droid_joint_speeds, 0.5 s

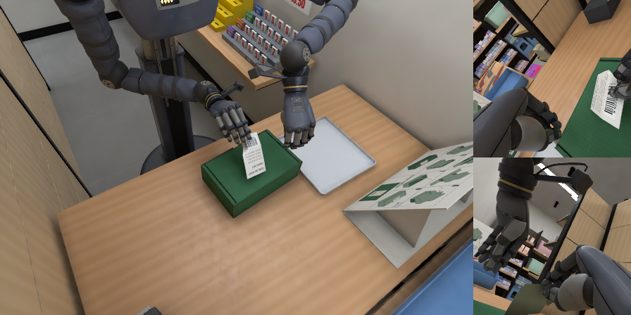R joints -14 -2 -44 102 67 47 -78, 453 8 164, 90 -2 -44, 43 -12 89, 0, tips 16 43 124, 22 52 126, 4 53 123, -12 49 121, -28 50 109. L joints 63 44 -84 114 35 -59 50, 524 100 154, 8 1 -100, -88 47 -7, 0, tips 15 -43 124, 21 -54 126, 4 -50 126, -13 -51 122, -28 -53 109. Torso joints 780. Base. Camera 856 -309 734, -50 36 -79, 54 84 4

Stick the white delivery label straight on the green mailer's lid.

[0.11, 0.01, -0.14, -0.15, 0.05, 0.40, 0.56, 1.00, 0.000, 0.000, 0.000, 0.000, 0.000, 0.000, 0.000, 0.000, 0.000, 0.000, 0.000, 0.000, 0.000, 0.000, 0.000, 0.00, 0.00, 0.00, 0.00, 0.00, 0.00, 0.00, 1.00, 0.000, 0.000, 0.000, 0.000, 0.000, 0.000, 0.000, 0.000, 0.000, 0.000, 0.000, 0.000, 0.000, 0.000, 0.000, -0.002, 0.000, 0.000, 0.000]
